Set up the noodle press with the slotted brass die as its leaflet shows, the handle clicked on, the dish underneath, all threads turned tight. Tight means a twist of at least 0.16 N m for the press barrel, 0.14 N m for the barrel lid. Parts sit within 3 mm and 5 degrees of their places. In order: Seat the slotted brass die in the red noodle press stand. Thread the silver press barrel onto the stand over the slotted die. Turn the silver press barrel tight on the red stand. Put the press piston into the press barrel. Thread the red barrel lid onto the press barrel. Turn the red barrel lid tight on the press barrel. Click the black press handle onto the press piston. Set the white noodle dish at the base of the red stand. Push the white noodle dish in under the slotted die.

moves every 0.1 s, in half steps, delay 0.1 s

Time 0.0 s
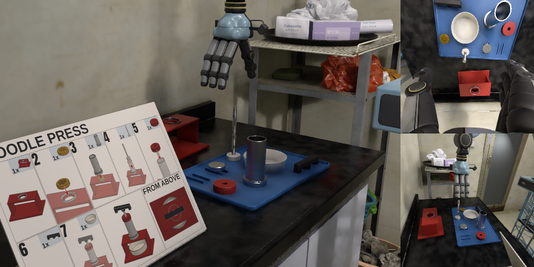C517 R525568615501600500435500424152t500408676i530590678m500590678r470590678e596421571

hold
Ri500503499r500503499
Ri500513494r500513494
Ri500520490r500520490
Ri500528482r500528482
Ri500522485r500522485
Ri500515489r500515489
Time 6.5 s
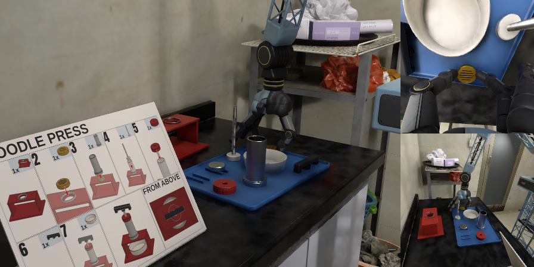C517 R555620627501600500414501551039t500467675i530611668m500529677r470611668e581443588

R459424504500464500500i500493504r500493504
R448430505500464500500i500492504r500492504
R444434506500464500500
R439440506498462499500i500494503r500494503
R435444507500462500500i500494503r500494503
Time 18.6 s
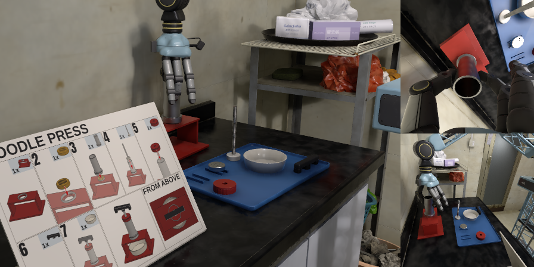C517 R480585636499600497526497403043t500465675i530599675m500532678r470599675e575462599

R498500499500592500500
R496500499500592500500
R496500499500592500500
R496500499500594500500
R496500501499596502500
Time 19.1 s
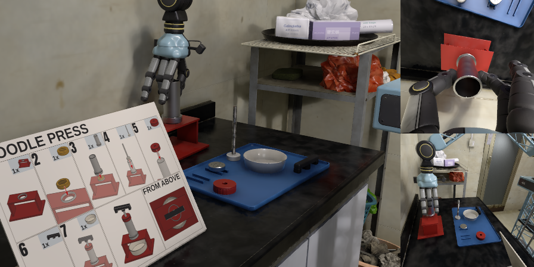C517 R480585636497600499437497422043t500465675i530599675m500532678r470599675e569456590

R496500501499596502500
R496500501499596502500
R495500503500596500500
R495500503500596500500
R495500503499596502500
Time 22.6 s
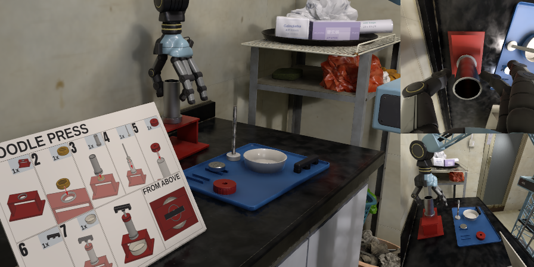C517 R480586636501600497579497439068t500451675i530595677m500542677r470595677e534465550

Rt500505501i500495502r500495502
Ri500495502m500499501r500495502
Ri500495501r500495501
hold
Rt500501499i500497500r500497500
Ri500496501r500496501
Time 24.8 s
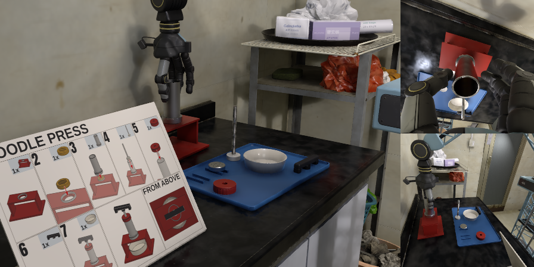C517 R480585637503600503521496598064t500455676i530564679m500542678r470564679e547456564

R500498500500408500500i500496499r500496499
R500498500500408500500i500496499r500497499
R498500499500408500500
R499500498500408500500r500499500
R501500498500408500500
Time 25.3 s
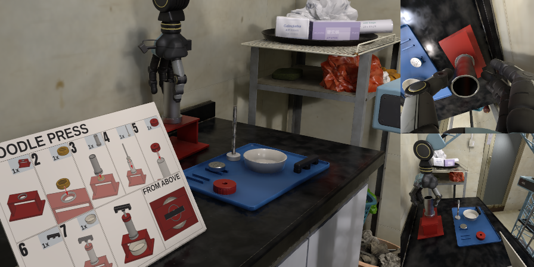C517 R479585637499600504441497580064t500455676i530558678m500542678r470559678e554453572

R500500500500408500500
R500500500500410500500
R501500498500410500500
R502500499500408500500
R502500499500408500500
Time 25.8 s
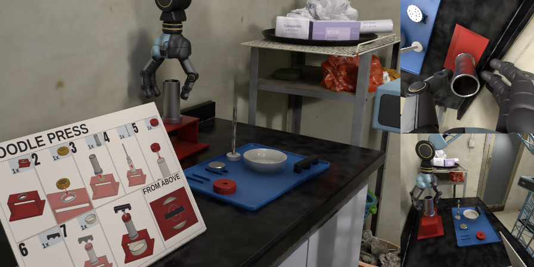C517 R479585636497600502400497509064t500455676i530558678m500542678r470559678e562453581

R501500498500408500500
R501500498500408500500
R501500498500408500500
R502500501500410500500
R502498501500410500500
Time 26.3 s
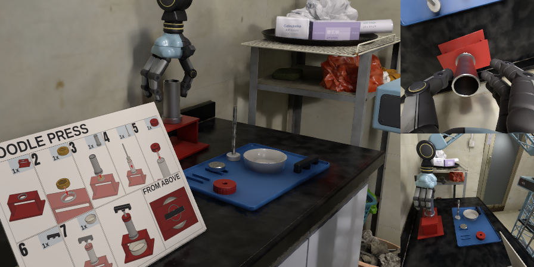C517 R479585636496600499428497431064t500455676i530558678m500542678r470559678e569456590

R502500499500408500500
R502500499500408500500
R502500501500408500500
R502500501500408500500
R502502501500408500500
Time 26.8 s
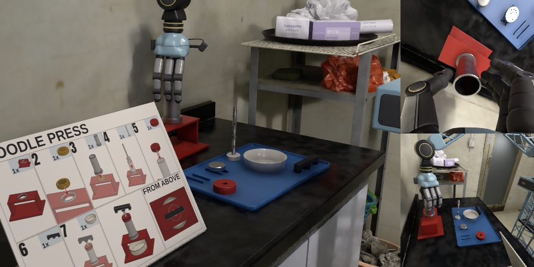C517 R480585636499600496504496400064t500455676i530558678m500542678r470559678e575462598

R502500501502408501500
R500500500502408501500
R500498500500412500500
R499500502500428500500
R501502502500446500500
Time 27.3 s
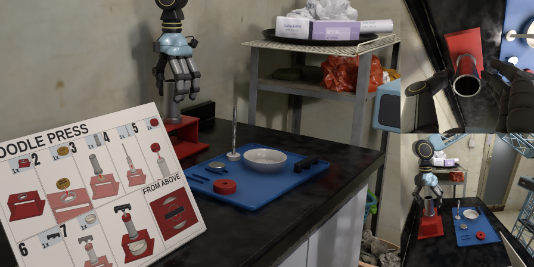C517 R480584636501600497572497431064t500455676i530558678m500542678r470559678e578466603

R502500501500472500500
R501498498500490500500
hold
hold
R498502499500504500500t500502500i500530498m500498500r500530498
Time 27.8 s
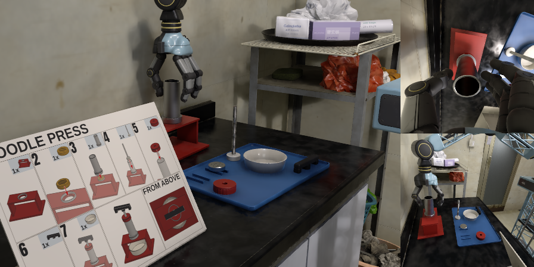C517 R480585636502600497587496451064t500455676i530558678m500542678r470559678e579468604

R498502499500506500500t500505500i500566479m500494500r500566479
R499502498500506500500t500509500m500491500
R501500498500506500500t500511500i500539480m500489500
R500498500500508500500t500512500m500488500
R500498500500514500500t500502499i500503498m500496499
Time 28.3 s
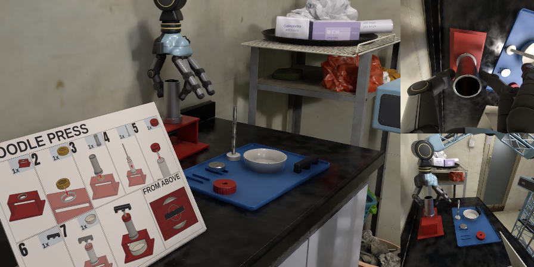C517 R480585636502600497585496447047t500463676i530623658m500534679r470623659e578468604

R500500500500530500500t500509497i500496503m500485495r500498501
R500500500500548500500t500517494i500493506m500473490r500494505
R498500499500570500500t500521493i500493506m500468488r500492507
R498498499500586500500i500492506r500492506e492484485
R499498498500594500500t500522494i500492506m500467488r500492506
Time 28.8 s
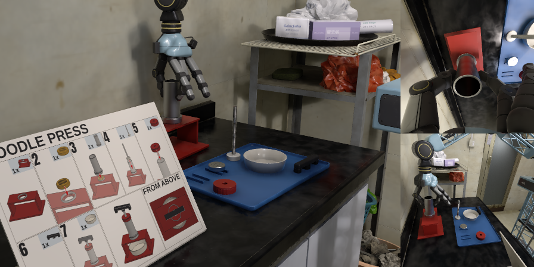C517 R480585636501600496554497416044t500465675i530618662m500532678r470618662e576465601

R499498498500596500500i500492506r500492506
R499498498500596500500i500492505r500492505
R496498499499594502500i500492505r500492505
R496498499499594502500i500492505
R496498499498594499500i500492505r500494504
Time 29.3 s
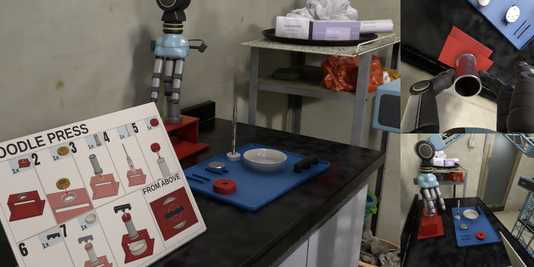C517 R480585636497600497470497405043t500465676i530606671m500531678r470606671e572459594

R496498499498594499500r500494503
R496498499499594502500
R494498498499594502500
R494498500500594500500r500497501
R494498500500594500500r500496502
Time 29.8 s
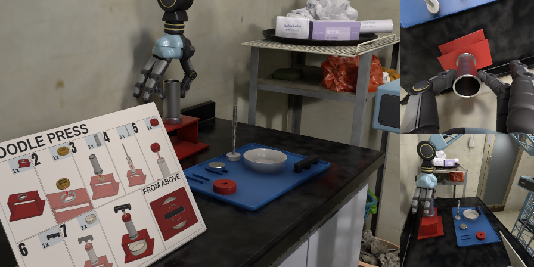C517 R480585636497600500408497462043t500464676i530599675m500531678r470599674e565454585

R494498500499594502500
R496498501499594502500
R495498503499596502500
R495498503501596502500
R495498503501594502500
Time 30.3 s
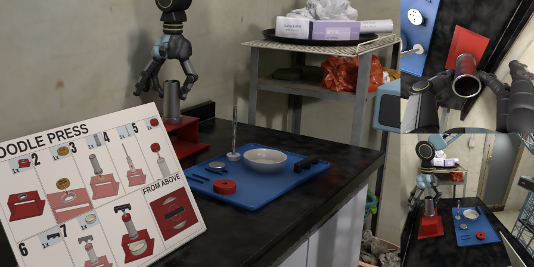C517 R480585636498600502412497547043t500463676i530599675m500530678r470595676e557453575

R495498503501594502500
R495498503501594502500
R495498503502594501500
R497498503500594500500
R497498503502594501500
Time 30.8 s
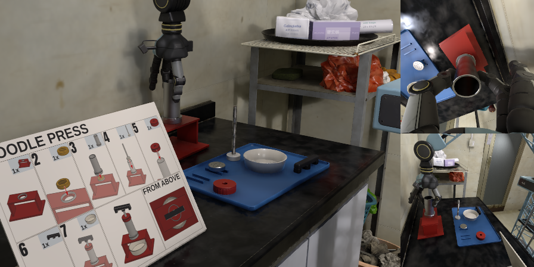C517 R480585636501600503479497598043t500464676i530599675m500530678r470595676e549455567

R497498503502594501500
R497498503502596501500
R497498503502596501500
R497498503502594501500
R497498503502594501500
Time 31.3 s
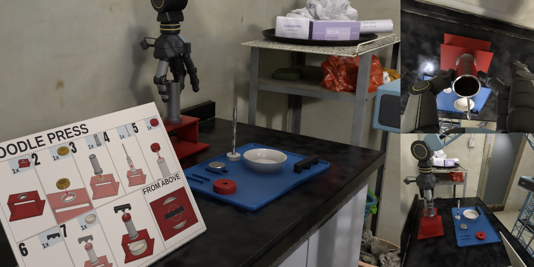C517 R480585636503600501562497579043t500464676i530599675m500531678r470595676e542458559

R499498504502594501500
R499500504500594500500
R499500504500594500500
R499498504500596500500
R499498502500596500500
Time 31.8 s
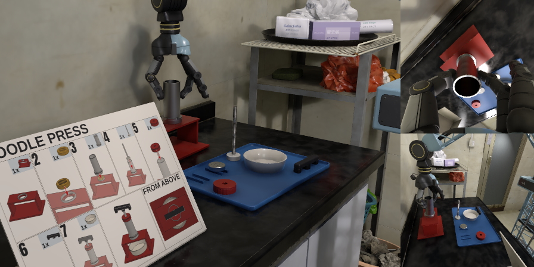C517 R480585636503600498599497512043t500465676i530599675m500531678r470595676e538462555

R501500502500592500500
R501498502501574498500
R501498502501554498500
R501500502500530500500
hold
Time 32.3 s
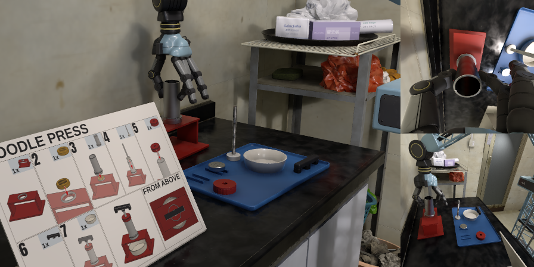C517 R480585636502600497580496440043t500465676i530599675m500532678r470595676e534465550

hold
Rt500495499i500498501m500496498r500498500
R501498502t500485500i500502499m500509501r500497501
Rt500484500i500497501m500509500r500495502
Rt500483500i500497501m500510501r500494502
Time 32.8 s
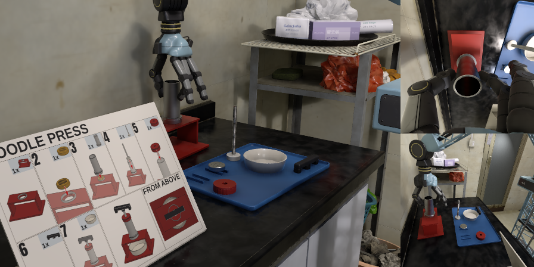C517 R480585636502600497579497439054t500459676i530599675m500536678r470593677e534465550

Rt500496500m500509500
Rt500503500i500496501m500503500r500496501
Rt500506500i500496501m500500499r500496501
Ri500495501r500496501
Rt500502500i500495502r500496501
Rt500503500i500494502r500496500
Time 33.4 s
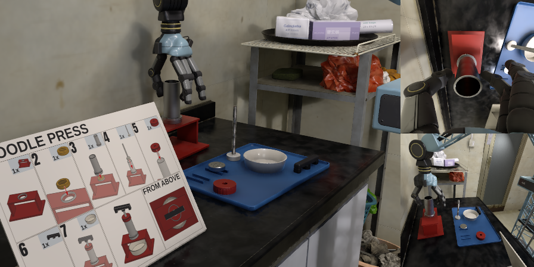C517 R480585636502600497579496439065t500455676i530590678m500543678r470584680e534465551

Rt500503499i500494502
Ri500496501r500497500
R500500500500498500500t500501500i500496500r500495500
R500500500500486500500i500497500r500495501
R502500501500470500500t500499500i500496500r500495501
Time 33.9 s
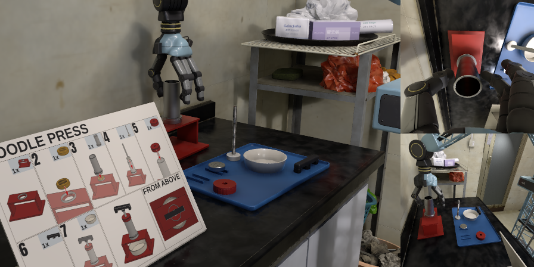C517 R480585636502600497580496440062t500457675i530584679m500543678r470578680e534465551

R502498501500442500500t500499500i500495501r500495500
R501498502500418500500i500495501r500496500
R499498502500406500500i500495501r500496500
R499500502500404500500i500496500r500496500
R500500500502404501500t500499500i500496500r500496500
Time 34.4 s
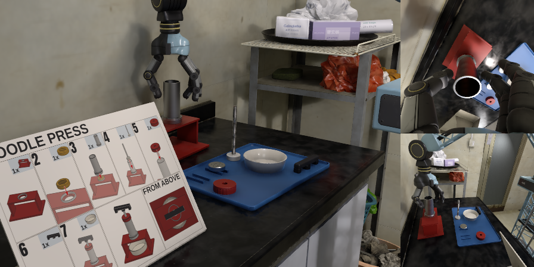C517 R480585637504600499599496510063t500456675i530576680m500543678r470572680e538462555

R500500500502404501500i500497500r500496500
R500498500500404500500i500496500r500496499
R498500501501404498500i500496500r500496499
R498500501500404500500i500496500r500496499
R498498499500404500500i500496500r500496499
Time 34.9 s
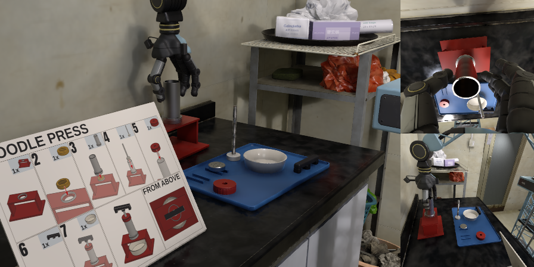C517 R480585637503600502555496584064t500455676i530571680m500543678r470565679e544458561

R499498502500404500500i500496499r500495499
R500500500500404500500r500495499
R498500499500404500500i500496499
R501498498500404500500i500496499
R500498500500404500500i500495499
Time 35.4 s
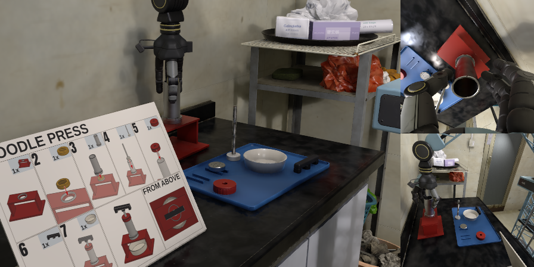C517 R479585637500600504469496595064t500455676i530565679m500543678r470559678e551454568

R498500499500404500500i500495499
R499500498500404500500i500496499
R501500498500404500500
R501500498500404500500
R501500498500404500500i500499500
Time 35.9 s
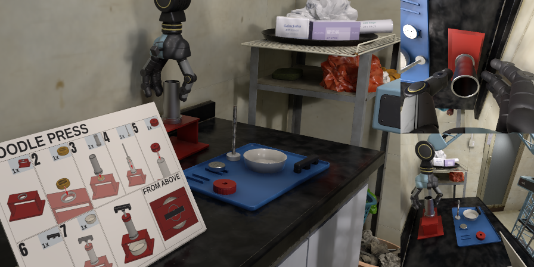C517 R479585636497600503407497536064t500455676i530559678m500543678r470559678e559453578

R501500498500404500500
R500500500500404500500
R502500501500404500500
R502500499500404500500
R502500499500404500500
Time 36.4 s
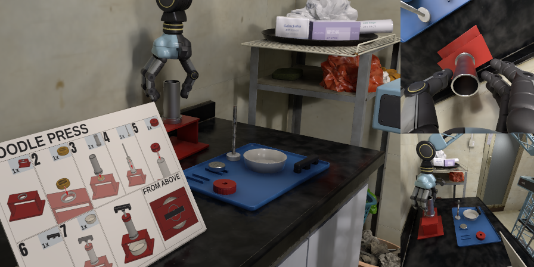C517 R479585636496600500414497450064t500455676i530559678m500543678r470559678e567455587

R501500498500404500500
R501500498500404500500
R502500501500406500500
R502498501500406500500
R500500500500408500500
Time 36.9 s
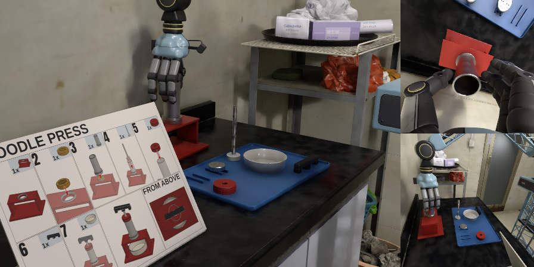C517 R480585636498600497484497401064t500455676i530559678m500543678r470559678e573460596

R502502499500408500500
R502500501502408501500
R502500501502408501500
R500500500500410500500
R499500502500422500500
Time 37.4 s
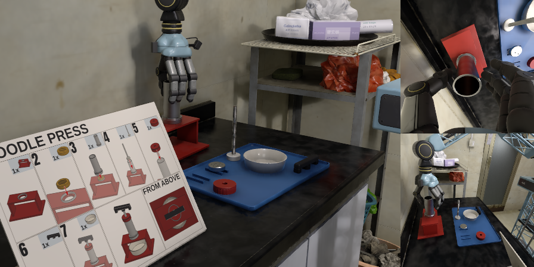C517 R480585636501600497564497423064t500455676i530559678m500543678r470559678e577466602

R502500501500440500500
R502500501500464500500
hold
hold
hold
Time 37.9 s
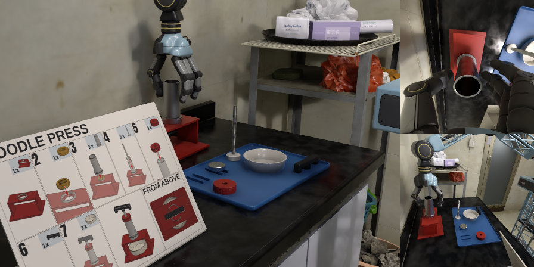C517 R480585636502600497583496445064t500455676i530559678m500543678r470559678e578468604

R500500500500502500500i500512501m500499500r500511501
R500502500500504500500t500504500i500566479m500496500r500566479
R500502500500506500500t500507500m500492500
R500500500500506500500t500510500m500490500
R500498500500508500500t500512500m500488500
R500500500500514500500t500511500m500489500
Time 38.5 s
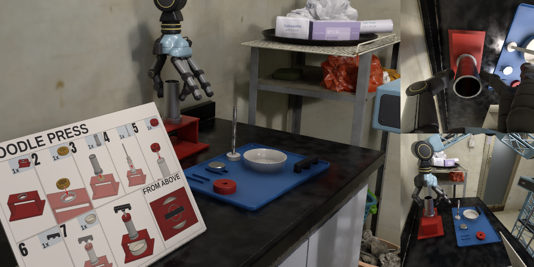C517 R480585636502600497581496441050t500462676i530623659m500535678r470623659e578468604

R500500500500530500500t500502500m500494499r500500499
R500500500500548500500t500509497i500495504m500482494r500496504
R498500499500570500500t500517494i500493506m500470488r500493506
R498500499500584500500t500519494i500493506m500468488r500492506
R498500499500590500500t500521494i500492506m500466488r500491507
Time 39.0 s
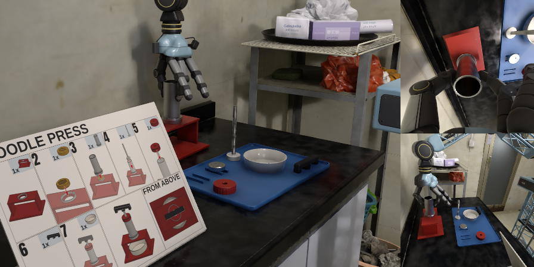C517 R480586636501600496549496413044t500465675i530620661m500532678r470620661e576464600

R496498499500592500500i500492506r500493505
R496498499499592502500i500492506r500496502
R496498499499590502500i500492505r500499501
R496498499498590499500i500492505
R494498500498592499500i500493504r500503498
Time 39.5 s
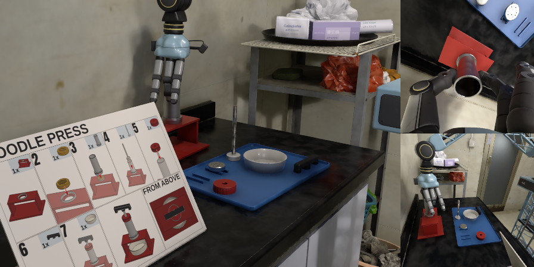C517 R480586636498600497468497405043t500465675i530608670m500532678r470605672e571459593

R494498500500592500500i500493504
R494498500499590502500e481484473
R494498500499590502500i500495503
R493498502499592502500
R493498502500592500500
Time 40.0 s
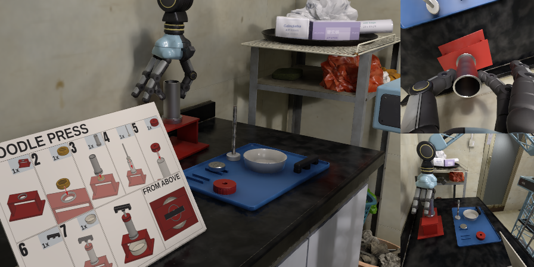C517 R480586636497600500408497462043t500464676i530600675m500531678r470605672e565454585

R493498502500590500500
R495498503499590502500
R495498503501592502500
R497500503501592502500t500523493m500470488
R496498505501590502500
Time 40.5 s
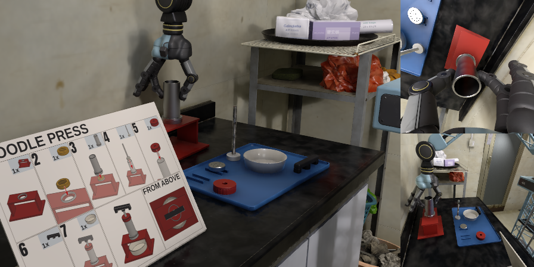C517 R480586636498600503410497544043t500463676i530599675m500530678r470605672e557453576

R496498505499590502500
R497500503500592500500
R497498503502592501500
R497498503502592501500
R497498503502590501500
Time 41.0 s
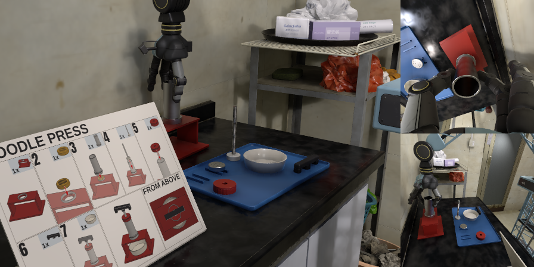C517 R480586636501600503465497594043t500463676i530599675m500530678r470605672e551454569

R499498504502590501500
R499498504502592501500
R499498504502592501500
R499498504502590501500
R499498504502590501500
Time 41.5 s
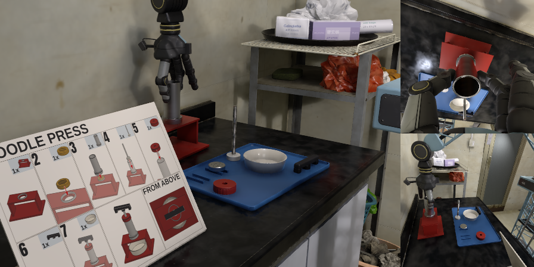C517 R480586636503600502554497584043t500463676i530599675m500530678r470605672e543458560

R499498504500592500500
R499498502500592500500
R499498502500592500500
R499498502502592501500
R499498502500592500500
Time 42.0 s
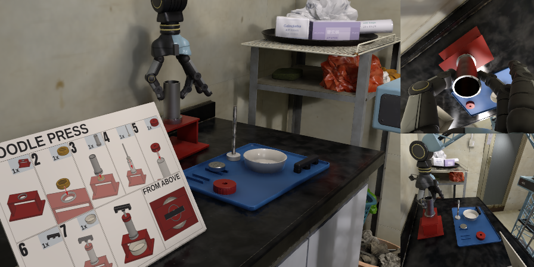C517 R480586636503600499599497515043t500464675i530598675m500531678r470605672e537462555

R499498502500588500500
R499498502500576500500
R501498502500562500500
R501498502500548500500
R500498500500534500500
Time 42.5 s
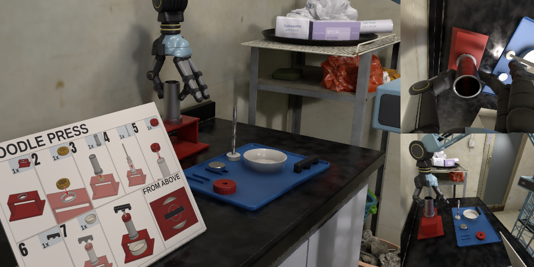C517 R480586636502600497586497449043t500465675i530598675m500532678r470605672e534465551

R500498500500520500500
hold
hold
R497498495t500516496m500475492r500502499
R497496495t500505499m500491498r500501500
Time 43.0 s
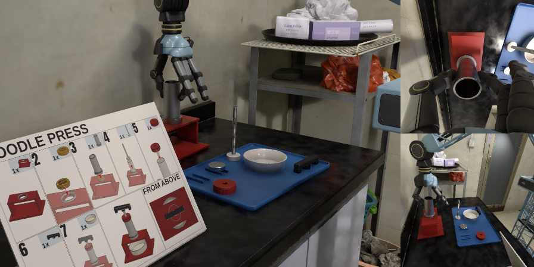C517 R481585637502600497579497439043t500465675i530598675m500532678r470605672e534465551

Rt500499500m500501500
R497492495500498500500
R497470495500492500500t500499500
R501448496500482500500m500500499
R509432497500472500500t500498500i500502499m500502500r500502499
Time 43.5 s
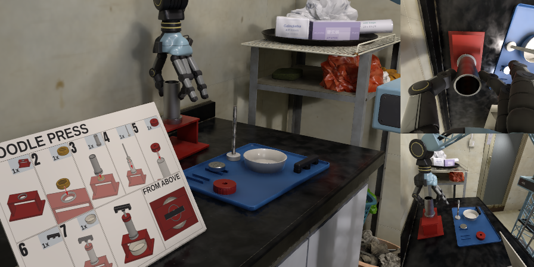C517 R480581636502600497582497442049t500463676i530598675m500535679r470605672e535462550

R519428493499464497500t500493500i500510494m500507500r500508495
R533432487499462497500t500492500i500515491m500508500r500512492
R546442481501462498500i500515490r500509494
R560462476501462498500t500498500i500513490r500512490
R567482473501462498500i500510492m500501500r500510492
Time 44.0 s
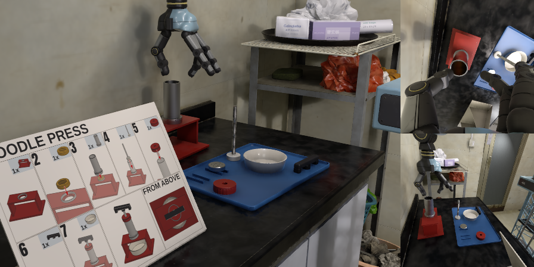C517 R488565633503600498596497472064t500455676i530613667m500542678r470615665e544446545

R571502472501462498500i500510492r500509492
R571512472501462498500r500508493
R571522474499462498500r500505496
R569528473499462498500r500505496
R566532474501462498500i500501499r500502498
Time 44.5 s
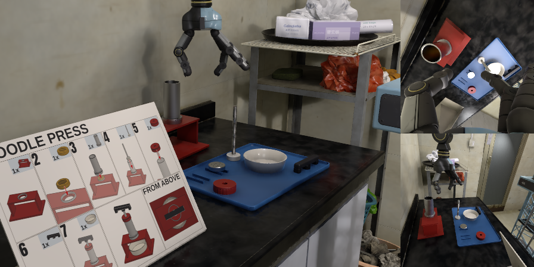C517 R507567626504600500600496507064t500455676i530624658m500542678r470623658e554434543

R565534474501462498500
R565538474501462498500r500501499
R561542477501464498500
R552536480501468498500
R541528483501474498500
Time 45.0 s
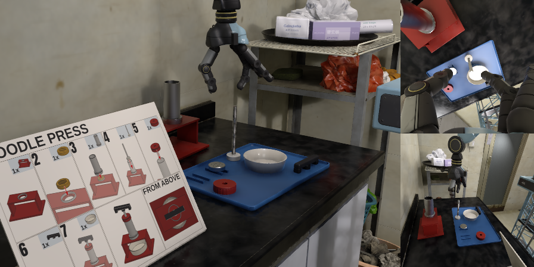C517 R524577619505600502591495541064t500455676i530625657m500542678r470623659e561428544

R522516490500486500500
R507506496
R500500500500500500500
hold
R500502500t500502500m500498500
